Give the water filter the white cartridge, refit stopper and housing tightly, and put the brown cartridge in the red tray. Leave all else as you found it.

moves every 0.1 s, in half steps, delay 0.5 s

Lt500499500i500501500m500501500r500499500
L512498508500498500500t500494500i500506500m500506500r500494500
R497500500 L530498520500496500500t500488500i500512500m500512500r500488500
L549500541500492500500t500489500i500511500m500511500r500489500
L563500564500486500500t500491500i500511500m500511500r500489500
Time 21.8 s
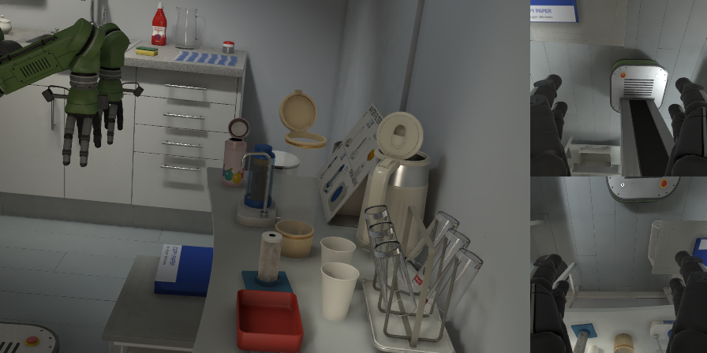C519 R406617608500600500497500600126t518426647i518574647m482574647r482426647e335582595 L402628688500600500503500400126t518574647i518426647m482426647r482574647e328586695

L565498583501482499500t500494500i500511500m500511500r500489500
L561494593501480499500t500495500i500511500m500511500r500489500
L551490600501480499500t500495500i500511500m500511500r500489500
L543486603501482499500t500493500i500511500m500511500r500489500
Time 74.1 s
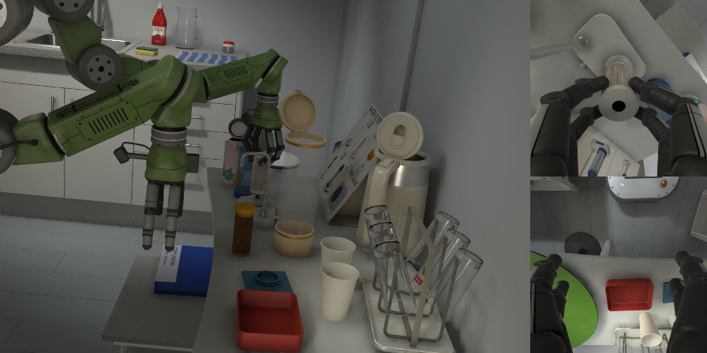C519 R466617513500600500497500600126t518426647i518574647m482574647r482426647e395583500 L509634673500600500425500566022t518519645i518481645m482480645r482520646e445579632

Li502518493m502517493r502482493
Li502518493m502517493r502482493
Lt500494498i501509497m501509497r501490497
Lt500500501i500501500m500500501r500499500
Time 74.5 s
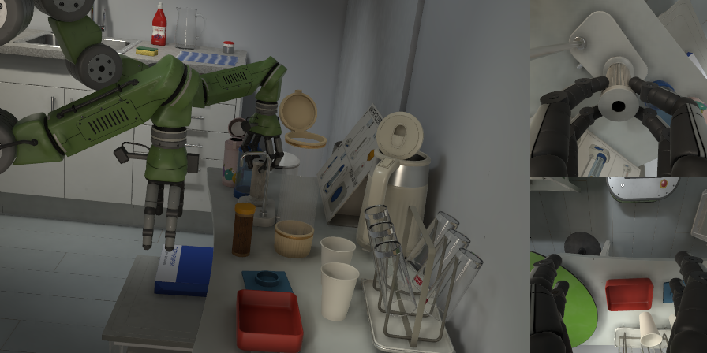C519 R466617513500600500497500600126t518426647i518574647m482574647r482426647e395583500 L509637673500600500425500566022t518519645i518481645m482480645r482520646e444580632

Lt500501500i500499500m500499500r500501500
Lt500502500i500499500m500499500r500501500
Lt500502500i500499500m500498500r500502500
Lt500503500i500498500m500498500r500503500
Lt500507500i500493500m500493500r500507500
Li500491500m500493500r500508500
Lt500505501i500494501r500505501
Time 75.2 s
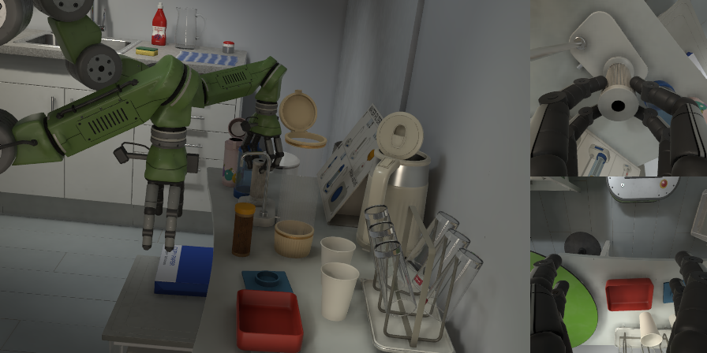C519 R466617513500600500497500600126t518426647i518574647m482574647r482426647e395583500 L509637673500600500425500566026t519521646i518479646m482478646r482521646e444580632

Lm500498501
L499486499t500506501i500495501m500495501r500505501
L499464499i500496500r500504500
L497436497
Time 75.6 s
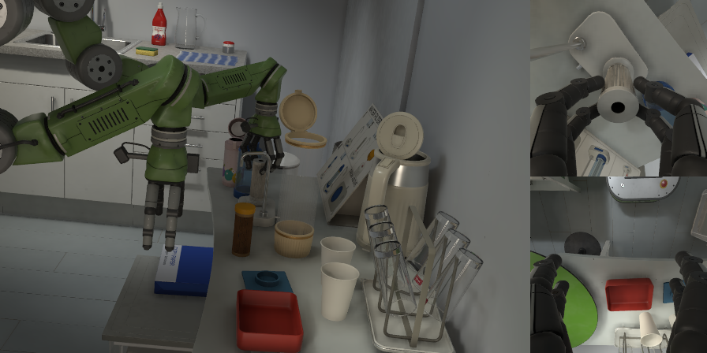C519 R466617513500600500497500600126t518426647i518574647m482574647r482426647e395583500 L509638673500600500425500566038t519527646i518473646m482473646r482528646e444580632

L494412495
L485404486
L474412473
L462434456
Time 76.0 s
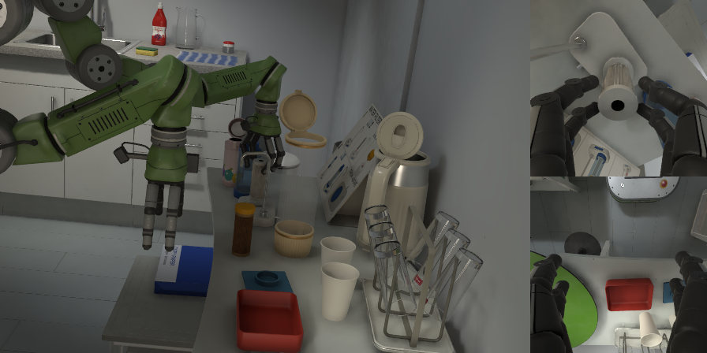C519 R466617513500600500497500600126t518426647i518574647m482574647r482426647e395583500 L509634673500600500425500566049t519533647i518467647m482468647r482532647e444579632

L451460441
L447482425
L445492410
L451498400
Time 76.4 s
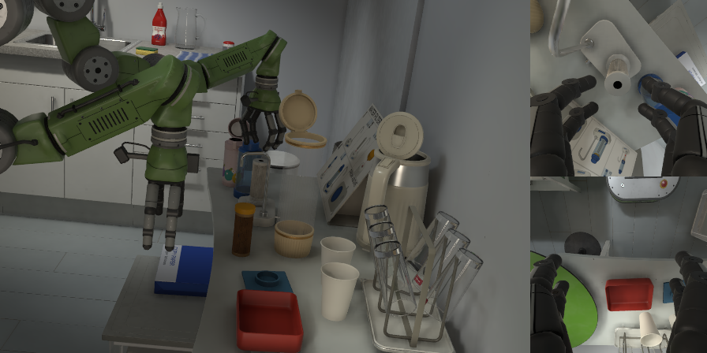C519 R466617513500600500497500600126t518426647i518574647m482574647r482426647e395583500 L506616670501600500425500566052t519534647i518466647m482466647r482534647e443573630

L464500395
L479500390
L495500388
L509502391
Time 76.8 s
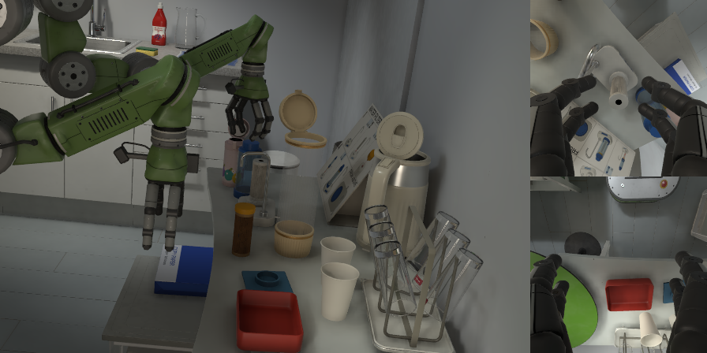C519 R466617513500600500497500600126t518426647i518574647m482574647r482426647e395582500 L496610655501600501425501566052t519534647i518466647m482466647r482534647e431574620

L523502393e502488469
L532506401e513490474
L534516414e523506478
L530538435e522522482
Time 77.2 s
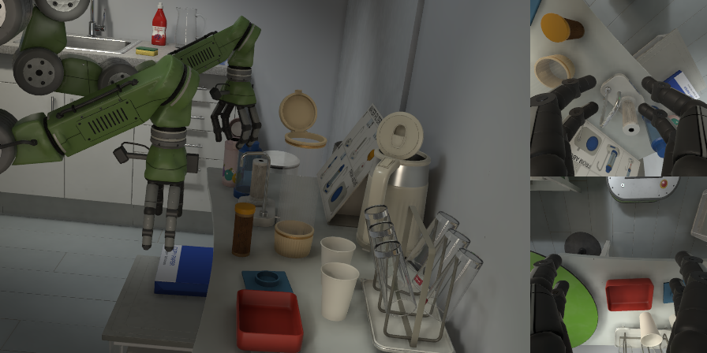C519 R466617513500600500497500600126t518426647i518574647m482574647r482426647e396583500 L491610632501600501425500566052t519534647i518466647m482466647r482534647e422576609

L525562452
L517572470
L508564486
L501544496
